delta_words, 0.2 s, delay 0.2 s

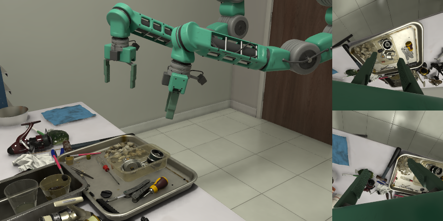R -182 338 1208, -8 100 4, 90 9 -42, 104. L 5 374 954, -24 97 -3, 4 -2 -100, 53. Base. Camera 568, 0 35 94, 100 1 0

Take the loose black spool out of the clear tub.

R left 2 down 41 near 47 tipaway 2 ccw 15 tipleft 2 L left 14 down 66 near 5 tipnear 3 cw 15 tipleft 6 B500500500
